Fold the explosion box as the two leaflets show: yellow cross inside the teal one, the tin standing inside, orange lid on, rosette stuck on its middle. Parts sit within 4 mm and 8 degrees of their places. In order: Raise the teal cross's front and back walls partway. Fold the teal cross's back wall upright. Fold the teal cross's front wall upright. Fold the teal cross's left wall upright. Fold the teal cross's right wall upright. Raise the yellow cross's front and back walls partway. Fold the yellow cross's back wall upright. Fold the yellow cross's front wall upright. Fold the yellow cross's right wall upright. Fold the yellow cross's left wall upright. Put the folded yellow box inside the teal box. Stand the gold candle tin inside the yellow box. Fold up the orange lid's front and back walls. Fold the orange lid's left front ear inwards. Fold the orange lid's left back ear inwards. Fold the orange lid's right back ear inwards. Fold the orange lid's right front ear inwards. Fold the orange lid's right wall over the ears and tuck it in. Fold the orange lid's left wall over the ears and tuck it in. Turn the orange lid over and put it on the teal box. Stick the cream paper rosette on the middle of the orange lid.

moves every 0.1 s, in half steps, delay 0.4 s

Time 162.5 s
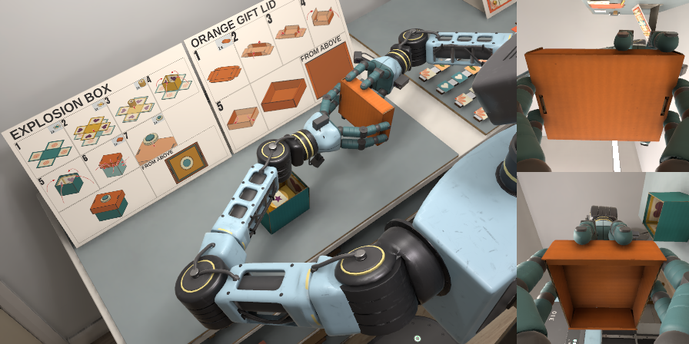C553 R535707450432497427497600499097t519445631i519558631m481556631r481445631e638689454 L537707440583502556444501583112t519571628i519430628m481430628r481571627e466697337

R503498505506500493500i500498500 L452498469509510552500e473428483
R506500518515502481500 L459498475512512557500
R511500532526504471500 L462496478512512559500
R511502538530506464500 L462498478512512559500
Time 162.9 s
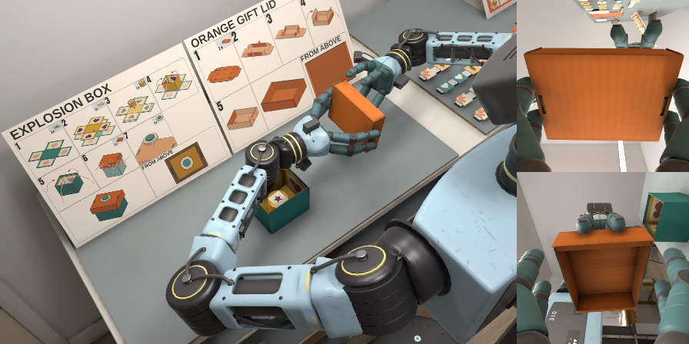C553 R535707450432497427497600499112t519435631i519566631m481565631r481435631e638689454 L529707435583512554447492584112t519571628i519429628m481429628r481571627e462691332

R511500540532506463500 L463498476510512558500
R511500540533506461500e499444512 L463500476510516558500
R508498541535506461500 L460502478508520556500
R510500542535506461500 L460506478505524555500m500507503r500494503
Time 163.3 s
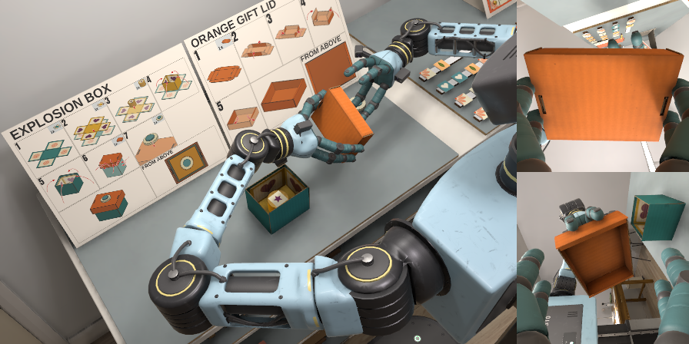C553 R536708454431514429510599510112t519435631i519564631m481564631r481435631e639684455 L522708431579535550458470586112t519571628i519429628m481429628r481571627e459680330

R510500542535506461500 L460506478503528552500
R509500539535506461500 L460508478501530552500
R509500539535506461500 L463508476501532552500
R509500537533506461500 L463508476501532552500
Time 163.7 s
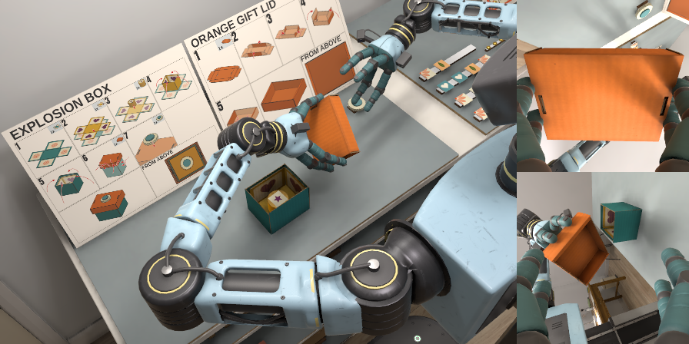C553 R538708462435542436532591527112t519435631i519564631m481564631r481435631e639676457 L516709427569557545480456587112t519571628i519429628m481429628r481571627e458673328

R509506539533506461500 L463510476501532552500
R507516539533506461500 L462512478499532551500
R507534539535506461500 L464516479495534550500e504468524
R507550537535506461500 L466520481492536548500
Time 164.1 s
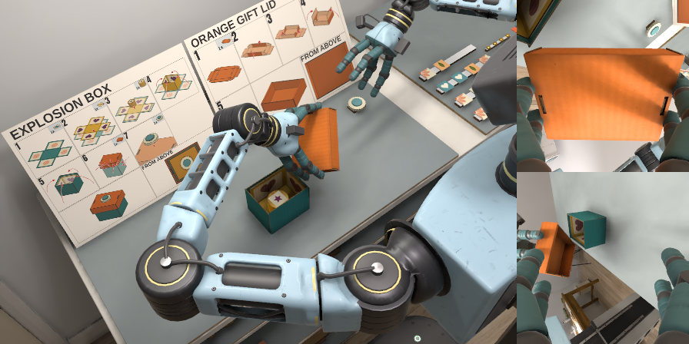C553 R540710469445566448551575542112t519435631i519564631m481564631r481435631e636669458 L509711423556575535509453588112t519571628i519429628m481430628r481571628e457668330

R509564539535506461500 L468526481489538545500
R509574539535506461500 L470528482487540542500
R507578537535504461500 L470530482485542542500
R507580537535504461500e434494502 L470530482485542542500
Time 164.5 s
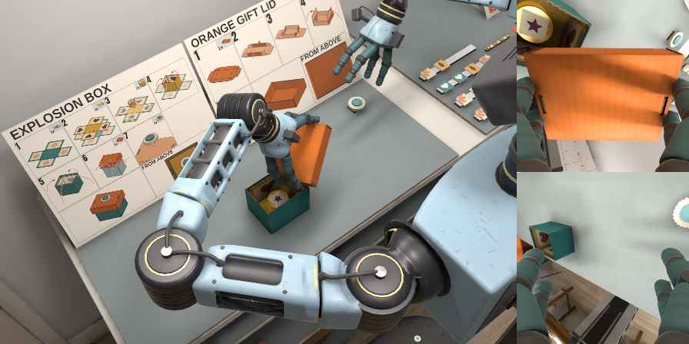C553 R541715476461585464567553552112t519435631i519564631m481564631r481435631e630664459 L502714420539589524538461584112t519571628i519429628m481430628r481571628e458663333

R508580535535504459500 L471530482483540541500
R507580537535506461500 L471530482483540541500
R505566530529504468500 L477526486487534534500i500509504r500495502
R504540517519502480500
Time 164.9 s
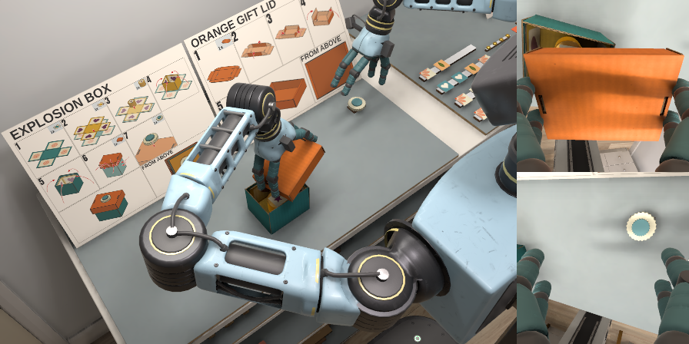C553 R543728483480596482578527557112t519435631i519564631m481564631r481435631e622663460 L496719417520597510564479574112t519571628i519429628m481430628r481571628e459661339

R503518505 L495506495
L499500496499502504500
hold
hold
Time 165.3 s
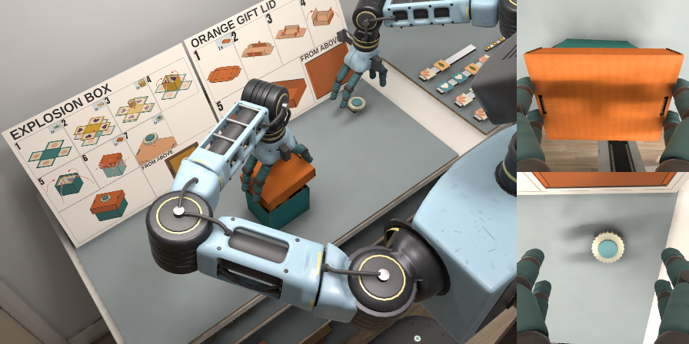C553 R544739489499600498582502557112t519435631i519564631m481564631r481435631e612664459 L491723414502600500580498560112t519571628i519429628m481430628r481572628e461659344

hold
hold
R500500498
R501502496
